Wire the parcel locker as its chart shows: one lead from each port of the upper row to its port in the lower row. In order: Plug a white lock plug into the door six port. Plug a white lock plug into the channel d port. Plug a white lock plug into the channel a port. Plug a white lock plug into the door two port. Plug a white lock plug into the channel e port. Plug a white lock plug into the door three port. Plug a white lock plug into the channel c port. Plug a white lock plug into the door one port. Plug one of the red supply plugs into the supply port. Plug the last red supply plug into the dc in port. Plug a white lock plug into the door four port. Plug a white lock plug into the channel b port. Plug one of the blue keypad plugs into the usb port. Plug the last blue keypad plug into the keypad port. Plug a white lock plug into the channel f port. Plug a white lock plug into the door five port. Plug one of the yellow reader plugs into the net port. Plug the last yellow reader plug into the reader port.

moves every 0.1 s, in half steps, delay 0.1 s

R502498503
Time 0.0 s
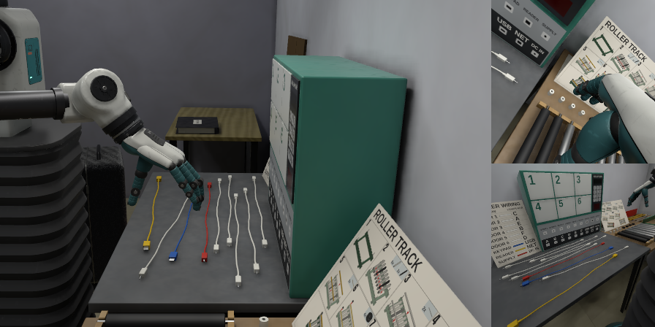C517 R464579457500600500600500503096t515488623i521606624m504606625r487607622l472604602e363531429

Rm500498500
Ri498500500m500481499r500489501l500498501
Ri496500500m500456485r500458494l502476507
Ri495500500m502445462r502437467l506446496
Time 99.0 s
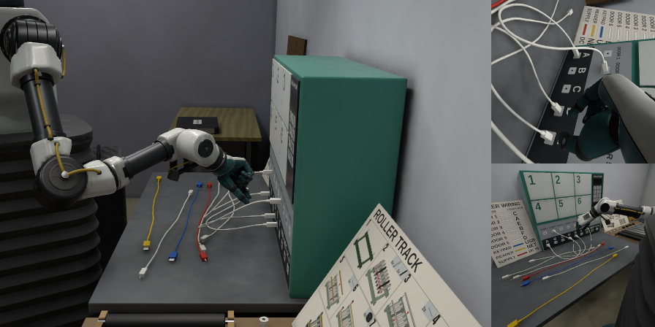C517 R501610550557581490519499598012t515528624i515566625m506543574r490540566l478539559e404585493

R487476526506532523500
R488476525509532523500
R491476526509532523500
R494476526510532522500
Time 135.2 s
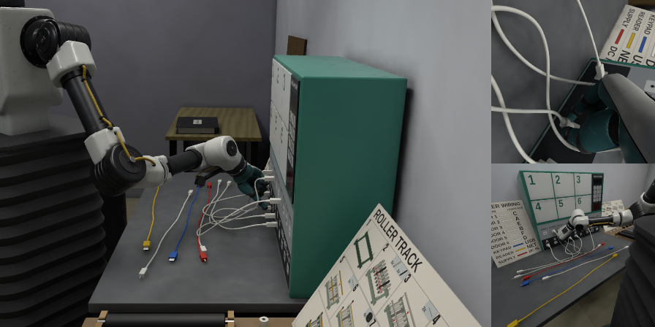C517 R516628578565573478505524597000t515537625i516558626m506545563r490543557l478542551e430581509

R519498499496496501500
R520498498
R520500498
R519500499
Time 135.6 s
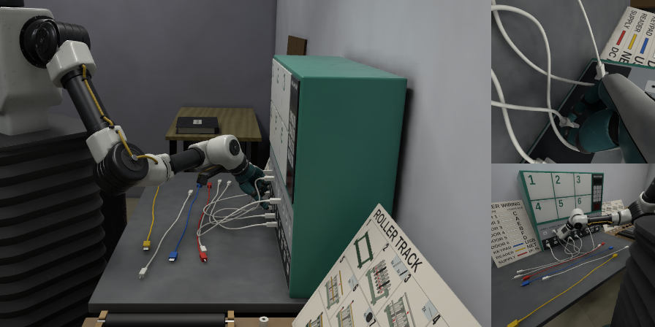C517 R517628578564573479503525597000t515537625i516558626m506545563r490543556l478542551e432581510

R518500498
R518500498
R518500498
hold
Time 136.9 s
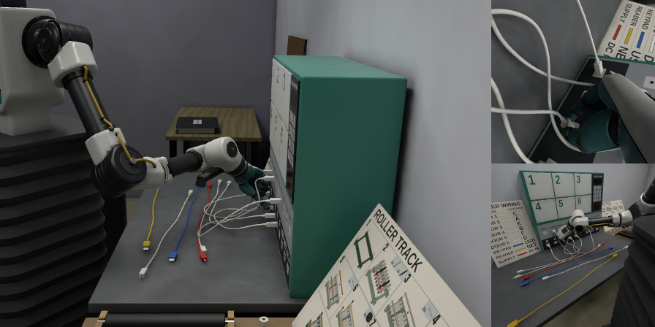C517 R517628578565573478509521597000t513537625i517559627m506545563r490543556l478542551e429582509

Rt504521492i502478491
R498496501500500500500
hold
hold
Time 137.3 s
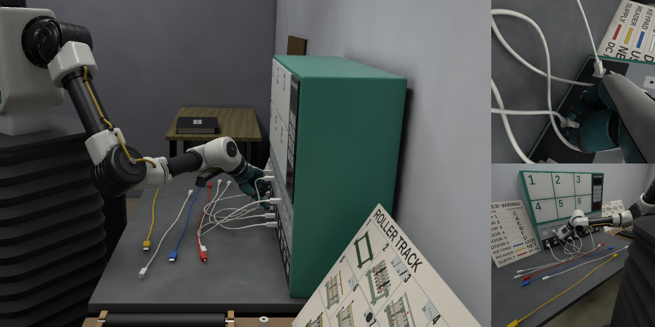C517 R517628578565573478509521597000t513537625i517559626m506545563r490543556l478542551e429582509

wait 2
Rt504516494i502483493m500500502r500500501l500500501
Rt503504498i500495497m500500504r500499504
Rt502493500i499505499m500499509r500498509l501498505
Rt502492500i499506499m500499506r500498507l501498507
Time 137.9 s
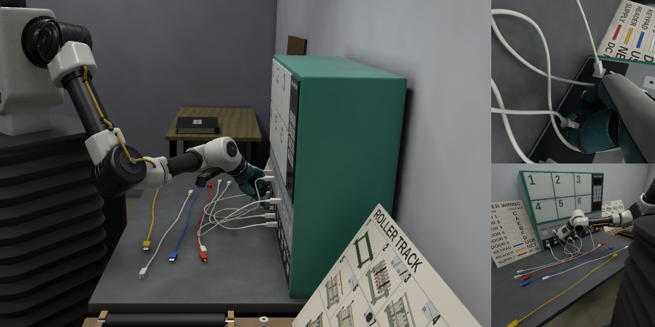C517 R517628578565573478509521597001t513536624i516560626m506544566r490542559l478542552e429582509

Rt502491500i499507500m500500504
Rt501493499i499504500m500500504r500500502l500499504
R498498501i500501500m500500505r500500502
R497498502m499500505
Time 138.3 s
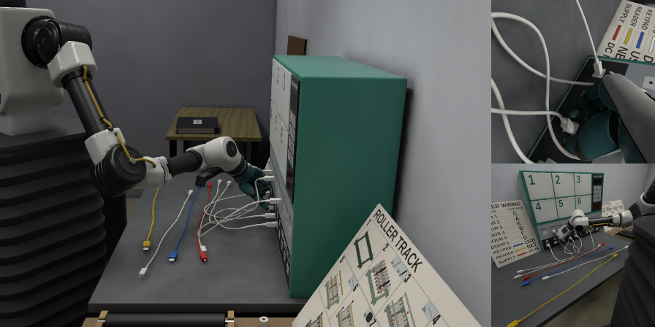C517 R516628578565573478509521597013t515527624i515566625m507544573r490540565l479539559e429582509

R473488504t500499500i500499500m499501504
R441474506t500500501
R422456510499504503500t500502501m500500499
R421444516502510506500
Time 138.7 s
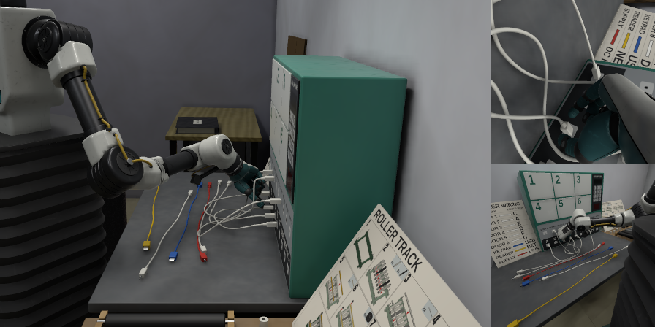C517 R509625579565573478509521597015t515525624i515566625m506544577r490540566l478539560e425582505

R441448524504518512500t500502500
R460458527505526518500m500500498
R479470529506530520500
R486476529508530519500
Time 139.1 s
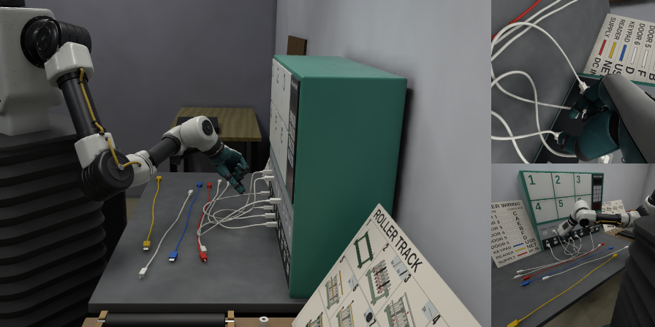C517 R497616583554579472521519596012t515528624i515565625m506544575r490540566l479539560e422587512

R492480527508530519500
R494480526508532519500
R495480525511532519500
R498482526512530518500
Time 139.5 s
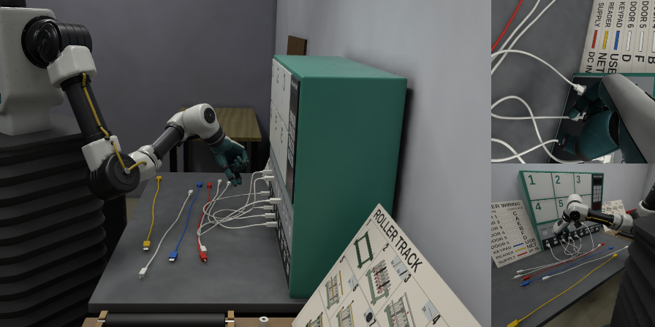C517 R495612588536587467539518590012t515528624i515565625m506544574r490540566l479539560e424590524

R501484523511530516500
R503484522513530515500
R506484523513530515500
R508484522515530514500
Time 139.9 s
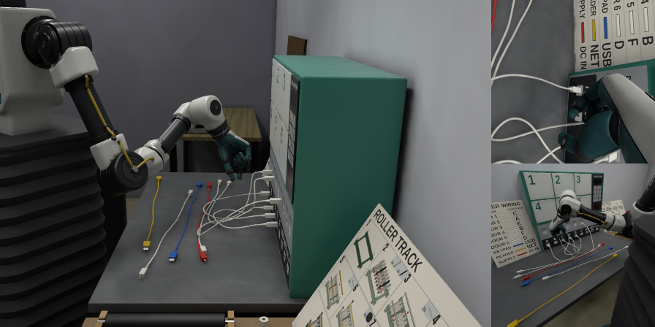C517 R495610592518594470556515581012t515528624i515565625m506544574r490540566l479539560e428590531

R510486522516530513500
R512486521516530513500
R515486521516530513500
R513488523518530512500
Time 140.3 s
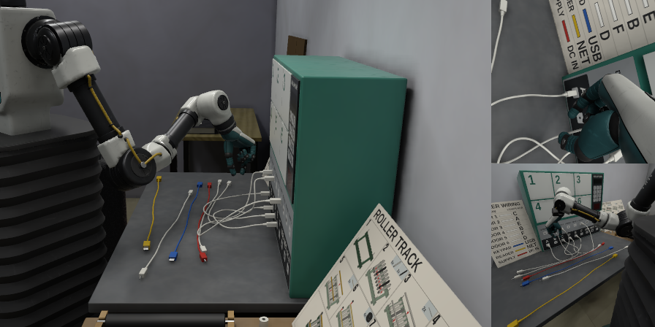C517 R497607597502598479571513569012t515528624i515565625m506544574r490540566l479539560e432588536

R513488523520530511500
R512488521518528509500
R509490513513520505500
hold
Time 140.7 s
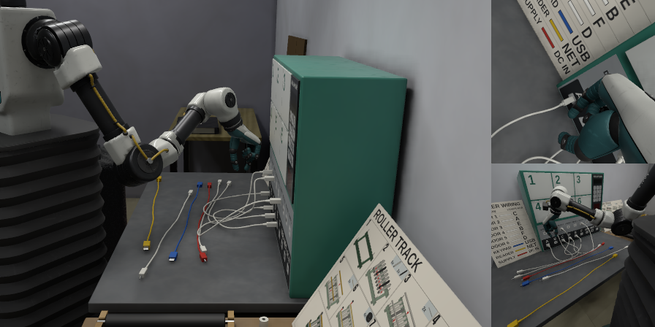C517 R500606602492599492583511554012t515528624i515565625m506544574r490540566l479539560e435587538

R498496501
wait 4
R497496499
hold
hold
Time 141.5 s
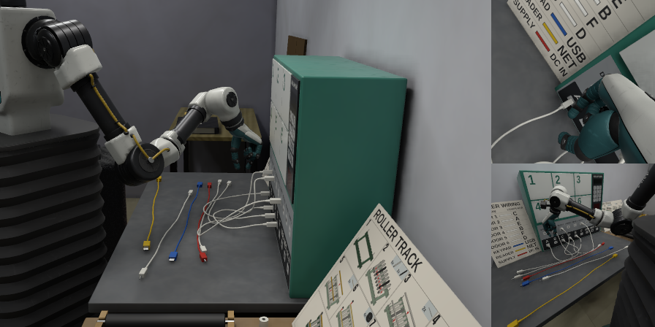C517 R500605602492599494584511553012t515528624i515565625m506544574r490540566l479539560e435587537

hold
B500500503
B500500515
B500500533
B500500548
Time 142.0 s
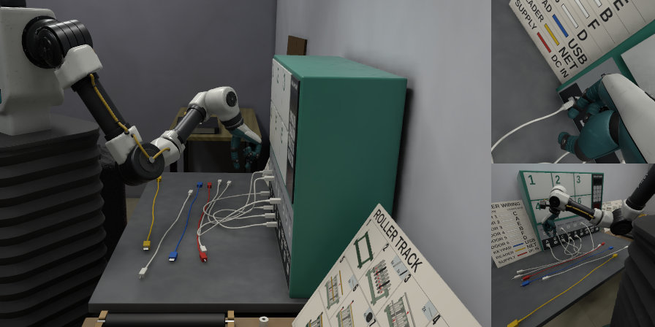C517 R499605606492599494582510556012t515528624i515565625m506544574r490540566l478539560e436587541

B500500555
B500500551
B500500539
B500500519
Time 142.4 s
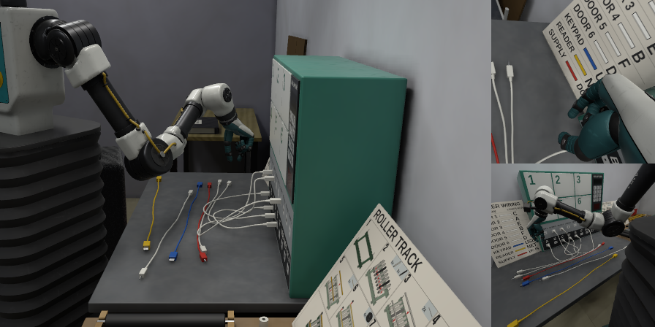C517 R492605627493599492573511567012t515528624i515565625m506544574r490540566l479539560e439587553

hold
hold
R494502509508512504500t500501500 B500500500
R491510518517526510500t500505499i500496499m500499499r500500499l500500499
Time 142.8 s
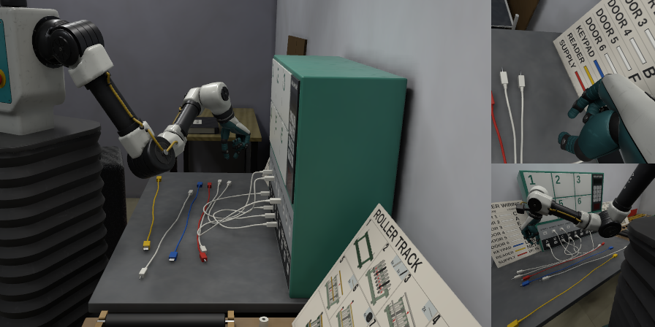C517 R491605630493599493573510568012t515528624i515565625m506544574r490540566l479539560e439587554

R489514522521532512500t500501500i499500500m500499500r500499500l501500500
R490514521521532510500i500501500r500499500
R490514521521532510500r500500501
R490516521523532509500
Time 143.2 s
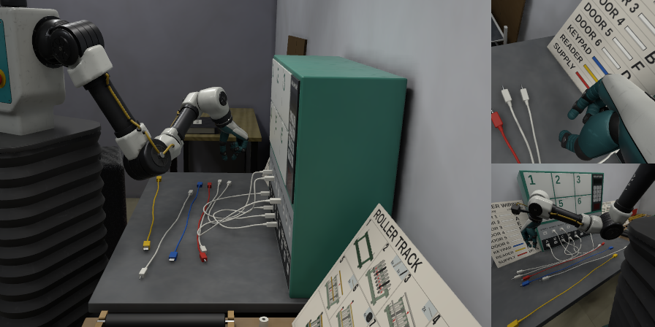C517 R489609635485598510585508552009t515529624i515564625m506543574r490540566l479539560e434589554

R490516521523532506500r500501500
R490518521523530506500
R491518523524530503500
R493520522524532503500
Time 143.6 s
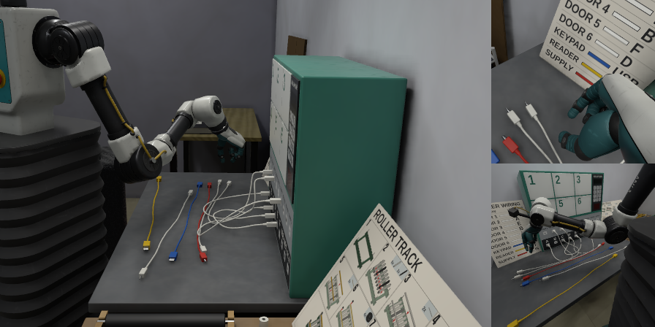C517 R487613640484594530594506533010t515529624i516565625m506543574r490540566l479539560e427592554

R493520522524532503500
R494522523524532500500
R496524522523530499500
R496526522525530497500
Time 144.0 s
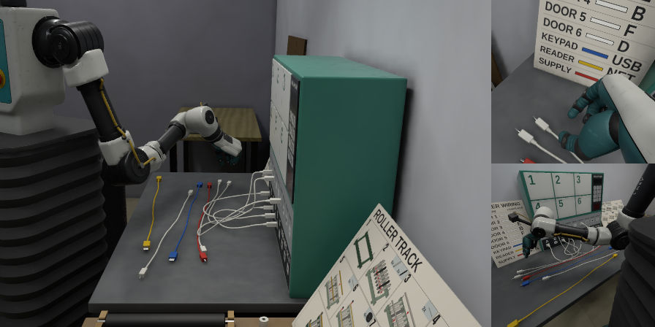C517 R487617646492587548599503511010t515529624i516565625m506543574r490540566l479539560e419595556

R498530521524532496500
R495538521524532496500
R495548518518524495500
R496554512512514496500
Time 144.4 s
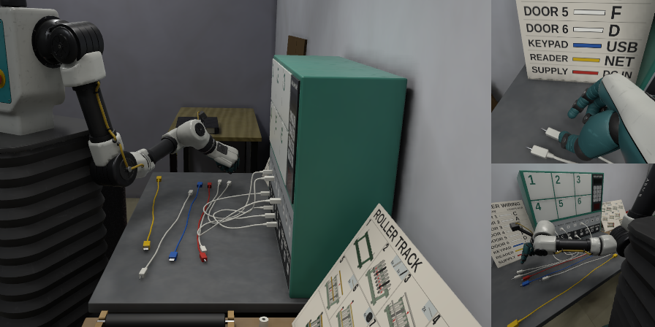C517 R487624651506578562599501489010t515529624i516565625m506543574r490540566l479539560e410596559

R496538505
hold
R497498499
hold
